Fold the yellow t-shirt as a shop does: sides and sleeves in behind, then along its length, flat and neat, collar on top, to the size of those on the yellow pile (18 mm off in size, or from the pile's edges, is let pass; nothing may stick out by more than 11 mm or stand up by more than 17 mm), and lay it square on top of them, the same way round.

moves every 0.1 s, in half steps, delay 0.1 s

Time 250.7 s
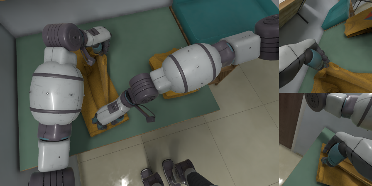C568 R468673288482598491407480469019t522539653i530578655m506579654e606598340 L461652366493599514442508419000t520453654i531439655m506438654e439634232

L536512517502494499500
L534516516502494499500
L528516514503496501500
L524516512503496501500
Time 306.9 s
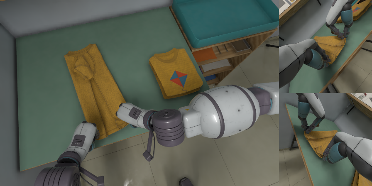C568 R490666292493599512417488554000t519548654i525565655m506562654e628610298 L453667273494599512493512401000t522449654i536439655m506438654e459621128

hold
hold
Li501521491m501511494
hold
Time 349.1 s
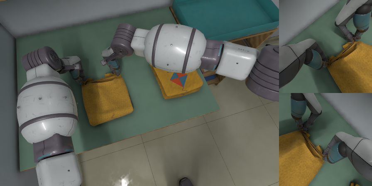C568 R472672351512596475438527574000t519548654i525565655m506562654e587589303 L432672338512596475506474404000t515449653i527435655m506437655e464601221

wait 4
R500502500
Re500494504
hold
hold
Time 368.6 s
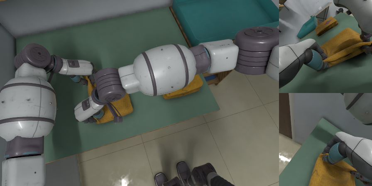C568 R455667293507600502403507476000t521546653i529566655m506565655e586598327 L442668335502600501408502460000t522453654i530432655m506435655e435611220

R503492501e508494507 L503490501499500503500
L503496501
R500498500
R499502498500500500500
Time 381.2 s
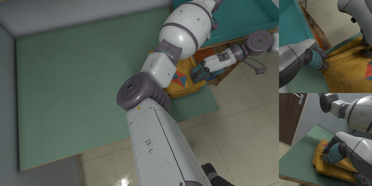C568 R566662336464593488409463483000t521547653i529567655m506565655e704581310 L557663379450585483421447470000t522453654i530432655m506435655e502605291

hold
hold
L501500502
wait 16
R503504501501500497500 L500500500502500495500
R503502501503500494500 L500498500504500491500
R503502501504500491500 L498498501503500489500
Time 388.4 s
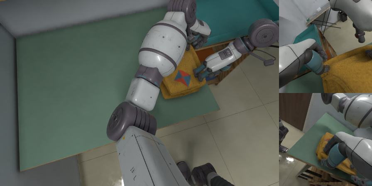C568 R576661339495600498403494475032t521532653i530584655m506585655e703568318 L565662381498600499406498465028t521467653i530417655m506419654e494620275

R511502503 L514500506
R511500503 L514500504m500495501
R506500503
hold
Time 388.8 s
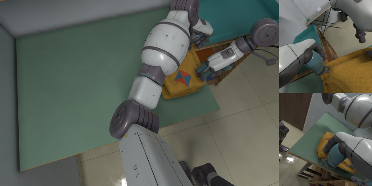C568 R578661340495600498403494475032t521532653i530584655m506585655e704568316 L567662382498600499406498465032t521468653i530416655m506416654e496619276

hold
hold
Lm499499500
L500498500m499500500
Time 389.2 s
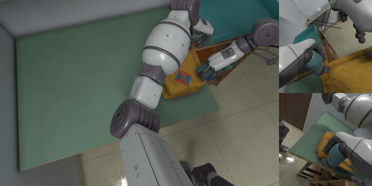C568 R579661340495600498403494475032t521532653i530584655m506585655e704568316 L568662382498600499406498465033t521468653i530416655m506413655e496619277

R502496499 L498482501500494500500m500501500
R502494499 L496468500500490500500m500502500
R501492502 L495466498500488500500m500503500
R500490500 L492474498500486500500m500502500
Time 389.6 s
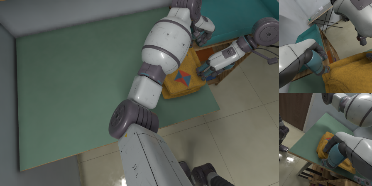C568 R579660340495600498403494475032t521532653i530584655m506585655e705567316 L567657382498600499409498459032t521468653i530416655m505415655e495619276

R500488500 L488480499500482500500
R501490502 L484482500500480500500
R503490501 L479484495500478500500
R503488501 L474486494500478500500
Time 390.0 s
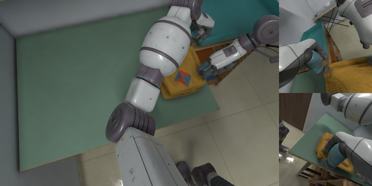C568 R579658340495600498403494475032t521532653i530584655m506585655e705566316 L564653382498600499415498448032t521468653i530416655m505415655e493620274

R502488504499500503500 L469486494502478499500
R502490504 L465486494502476499500
R504492503 L461488491499474498500
R504492503 L460490492499474498500e475508475
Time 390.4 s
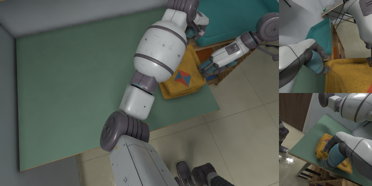C568 R580655341493600498403493475032t521532653i530584655m506585655e706565315 L557649381499600500425499433032t521468653i530416655m506415655e489623269

R505492504498502501500 L457494491500474500500e463502477
R506492506498504501500 L455494492500472500500e466504475
R506492506500504500500 L457496491500472500500
R506490506500504500500 L461496491500472500500
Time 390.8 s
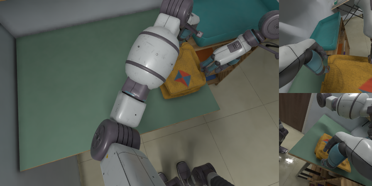C568 R581653342493600497403493477032t521532653i530584655m506585655e707564315 L548648379500600500441500419032t521468653i530416655m506415655e482624264

R506492506 L461500491500472500500
R506494508499502503500 L461502491500472500500
R507494510499502503500 L461502491501474502500
R508494511500504500500 L462500493501474502500
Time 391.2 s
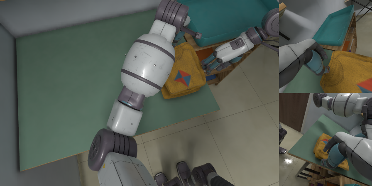C568 R582651344492600497403491479032t521532653i530584655m506585655e709563313 L538648377500600500462500408032t521468653i530416655m506415655e479628256

R508492511500504500500 L462500493500472500500
R508494511 L464502492498474501500
R508496511498502501500 L464500492499474503500
R507496512498504501500 L465500494501476502500
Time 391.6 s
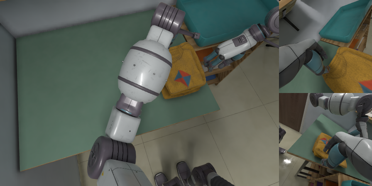C568 R584650346491600497402491481032t521532653i530584655m506585655e710562313 L530647375500600500481500402032t521468653i530416655m506415655e479630252

R508496511 L467502493500476500500
R507496510500502500500 L468500495500478500500
R507496510500502500500 L470498495500478500500
R507498512500502500500 L472502494498480501500
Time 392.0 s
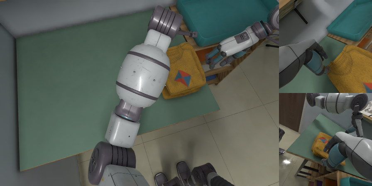C568 R586649348491600497402491483032t521532653i530584655m506585655e711561312 L522647374501600500499500400032t521468653i530416655m506415655e479632249

R507500512500502500500 L474502494499482503500
R507500510 L475500495501484502500
R506500508499502503500 L478500496500484500500
R504498507 L482500496500486500500
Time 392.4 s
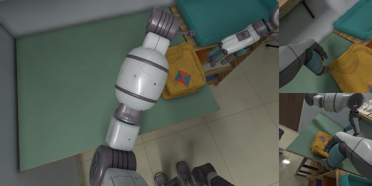C568 R587649351490599497402490485032t521532653i530584655m506585655e711561311 L517648373501600500512500401032t521468653i530416655m506415655e480634247

R503500505500502500500 L492500498
hold
hold
Rt500499501i500499500m500499500
R497500504500506500500t500502501i500495500m500495500 L498500496
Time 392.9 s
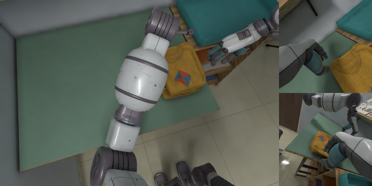C568 R587649351490599497402490486032t521532653i530584655m506585655e711561311 L516648372500600500515500401032t521468653i530416655m506415655e480634246

R494498510500514500500t500504500i500494500m500494500 L499500494
R493498513499518498500t500506500 L497500490
R491498514499520498500t500505499i500497499m500499499e498490505 L496500488
R490500515497522499500t501509498i500495499m500497499 L495500487
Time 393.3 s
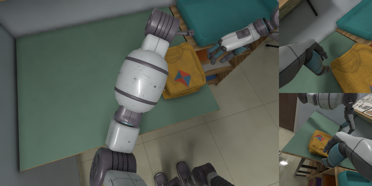C568 R586649353490599497401490494024t521535653i530579655m506579655e711561311 L515648371500600500515500401032t521468653i530416655m506415655e480634245

R489500517497524499500t500501500i500501500m500499500 L495500487
R490500519499528498500t500502500i500499500m500499500 L494500485
R490500519499528498500t499497501i500502500m500501500 L495500482
R488498520499530498500i500501500 L494500480
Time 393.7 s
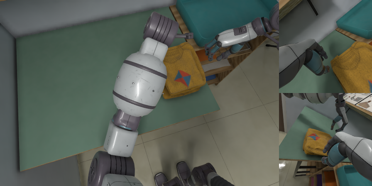C568 R584649358491600497402492516017t522539653i530577654m506578654e711560313 L514648368500600500515500401032t521468653i530416655m506415655e478635242

R486498521499530498500 L494500480
R486498521499530498500 L494502480
R486500521499532498500 L494500480
R484500522499534498500 L494500480
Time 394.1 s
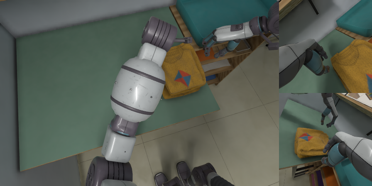C568 R581648362492600497407493535020t521538653i530578654m506578654e710561314 L513648364500600500515500401032t521468653i530416655m506415655e477636239

R484498522499534498500 L493500479
R487498523499532498500 L493500479
R487498523499532498500 L494500480
R487498523499532498500e484518508 L494502480
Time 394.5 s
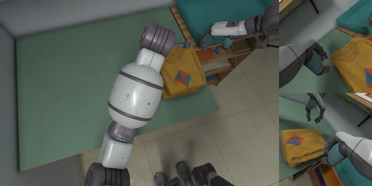C568 R578648367492600497418495557020t521538653i530578654m506579654e707565315 L512648359500600501515500401032t521468653i530416655m506415655e475636235

R486500521499532498500e482518509 L494500480
R486500521499530498500e481520510 L492500481
R488500520499528498500 L493500483
R488500520499528498500 L494500485
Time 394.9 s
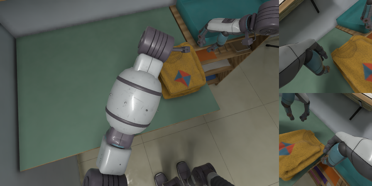C568 R576648371493600498434497575020t521538653i530578654m506579654e703569317 L510648355500600501515500401032t521468653i530416655m506415655e473637231

R489500517499526498500 L495500487
R490500515499524498500 L497502486
R490500512499522498500 L498500488
R491498514499518498500 L497500490
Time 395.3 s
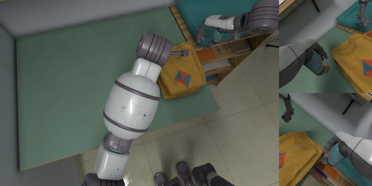C568 R573648376493600498452499588020t521538653i530578654m506579654e698574319 L509648351500600500515500401032t521468653i530416655m506415655e472637227

R492498511500514500500 L498500492
R497500506500510500500
hold
R500500500
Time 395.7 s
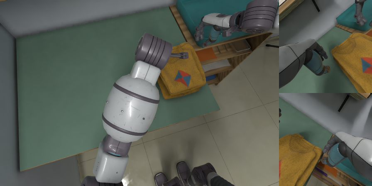C568 R572648378493600498460499592020t521538653i530578654m506579654e696576320 L509648350500600500515500401032t521468653i530416655m506415655e472637226

hold
R498500501
R494500506499500498500
R485500510496500497500
R479502516496500497500
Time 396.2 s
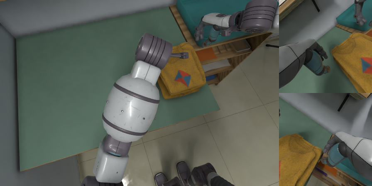C568 R571648378494600497461500592020t521538653i530578654m506579654e694577322 L509648350500600500515500401032t521468653i530416655m506415655e472637226

R479504520496502497500
R477506521494502497500e468502521
R475510520494502497500e465502523
R473512521494504497500
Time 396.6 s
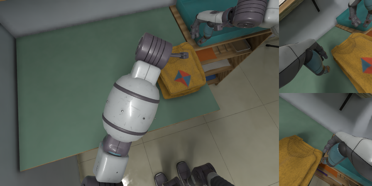C568 R567649382495600493461504592020t521538653i530578654m506579654e689577325 L509648350500600500515500401032t521468653i530416655m506415655e472637226

R475514520494504497500
R477514521494502497500
R479516520494502497500
R480518518494504497500 L500500500
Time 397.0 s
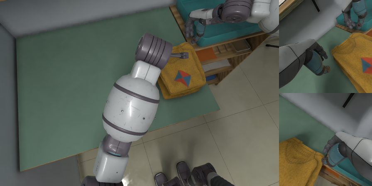C568 R561652387498599488464511593020t521538653i530578654m506579654e679580330 L509648350500600500515500401032t521468653i530416655m506415655e472637226

R483518516495504496500
R485520515495502496500
R488522511495502498500
R490522507495502498500
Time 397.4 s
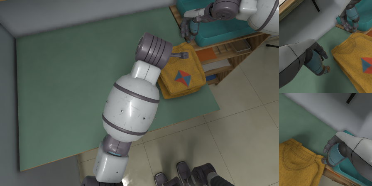C568 R558656390500599484466516593020t521538653i530578654m506579654e673582332 L509648350500600500515500401032t521468653i530416655m506415655e472637226

R493522508495502498500
R494520506496502497500
R497518504
R498510501499500498500
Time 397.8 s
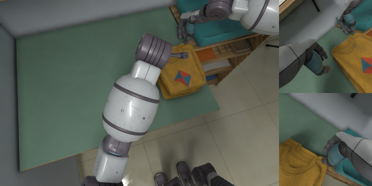C568 R556661391502598479468520593020t521538653i530578654m506579654e669584333 L509648350500600500515500401032t521468653i530416655m506415655e472637226

hold
hold
hold
hold
R500502500
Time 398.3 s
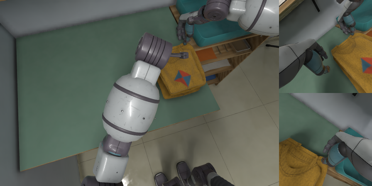C568 R556662392502598479468521592020t521538653i530578654m506579654e668584333 L509648350500600500515500401032t521468653i530416655m506415655e472637226

R500506500
R500508500
R500510500
R500510500e501496502
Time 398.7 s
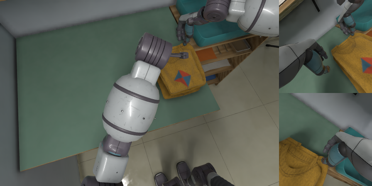C568 R556663392502598479468521592020t521538653i530578654m506579654e668585333 L509648350500600500515500401032t521468653i530416655m506415655e472637226

R502510499
R501506502
R500506500
hold
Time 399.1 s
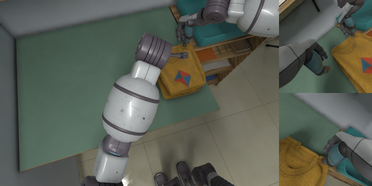C568 R556665392502598479468521592020t521537653i530578654m506579654e668584333 L509648350500600500515500401032t521468653i530416655m506415655e471637226

R502504499
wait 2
R499504498
R496504497
R494504497
R492504498t501501500
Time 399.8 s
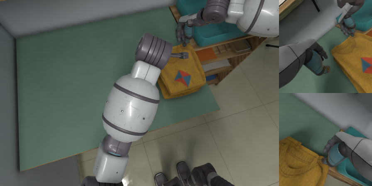C568 R556665391502598479468521592020t520538653i530578654m506579654e667585334 L509648350500600500515500401032t521468653i530416655m506415655e472637226

R490504498
R489504497t503501500
R489504497t504501500
R489504497
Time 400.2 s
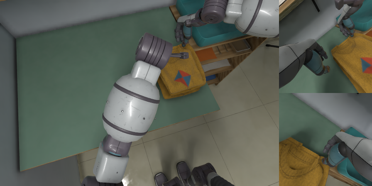C568 R554665391503598479468521592020t519538653i530578654m506579654e666585334 L509648350500600500515500401032t521468653i530416655m506415655e472637226

R489504497t505501500
R489504497
R492504498t505501500
R493504499
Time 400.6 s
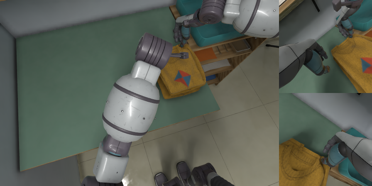C568 R552665391503598479468521592020t520538653i530578654m506579654e665586334 L509648350500600500515500401032t521468653i530416655m506415655e472637226

R495504498
hold
hold
R499496498t503498500i500503500m500502500 L499500503
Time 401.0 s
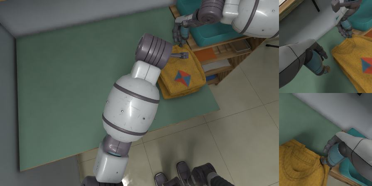C568 R552665390502598479468521592020t522538653i530578654m506579654e664586334 L509648350500600500515500401032t521468653i530416655m506415655e472637226

R500490500 L498500505497500499500
R498486501t501497500 L498500505
R498484501t498498500 L499500507
R500484500t497499500 L500502509499500498500
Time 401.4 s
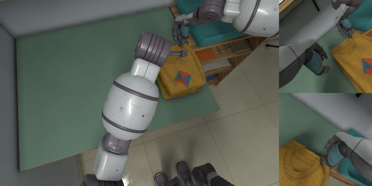C568 R551662391502598479468521592025t524535653i530581654m506580654e665585334 L508648351501600499515499401032t521468653i530416655m506415655e472637227

R502484499501498502500 L501502511
R504486498502490504500 L501502511
R505488497502480504500 L500502513499500498500
R512486496503474505500 L501502515
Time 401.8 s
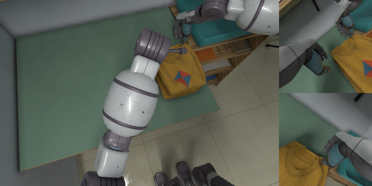C568 R552659390502598480460519590025t522535653i530581654m506580654e667583334 L509648354502600498515498401032t521468653i530416655m506415655e473637230

R517484493504470507500 L500502518497500499500
R524484490505468509500e544476490 L502504521496500497500
R528486489505468509500 L506504524496502497500
R532486488504468507500 L511506528496502497500
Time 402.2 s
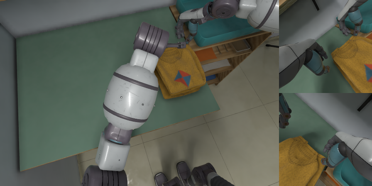C568 R556656389501599484442514580025t522535653i530581654m506580654e674580333 L509648358504600496515496401032t521468653i530416655m506415655e473636233

R534488484504466507500 L513506536496502497500
R533488485505466509500 L516508543495502496500
R534492487505466509500 L520510546494500497500
R531496486504466507500 L523510547495500498500
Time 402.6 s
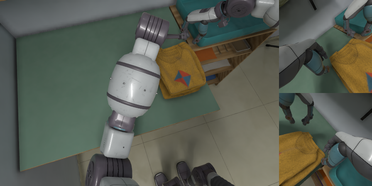C568 R563653385499599489421506561025t522535653i530581654m506580654e686575328 L513651367506599492513491401032t521468653i530416655m506415655e478634244

R526498486504466507500 L525510548496502497500e518486547
R520500487503466505500 L523512547495502496500
R518500488503466505500 L521514543495502496500
R518500488503466505500 L520514537496502497500e503480535
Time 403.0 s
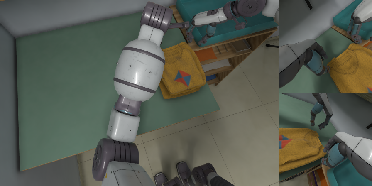C568 R568652382497600493408500538025t522535653i530581654m506580654e691572326 L518653377509599487511486402032t521468653i530416655m506415655e483631254

R518502488502468504500 L519514531496502497500e485474531
R518500486504468503500 L512512523498500496500e490480524
R516502487504468503500 L508514516498500496500e503492514
R516500487502470504500 L509514513499500498500e502492512
